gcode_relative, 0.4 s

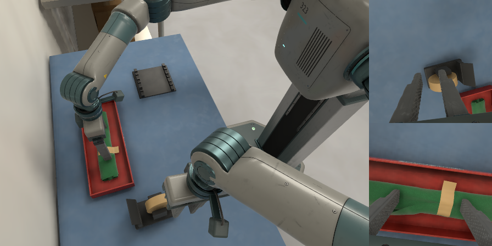R 742 -15 33, 0 0 -100, -1 100 0, 110. L 571 301 177, 17 0 -99, 98 -3 17, 30. Base. Camera 639 428 756, -20 -51 -84, -95 30 5

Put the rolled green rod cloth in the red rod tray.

T1 G91 G1 X0.0 Y0.8 Z-5.2
T2 G91 G1 X-0.4 Y-0.2 Z0.3
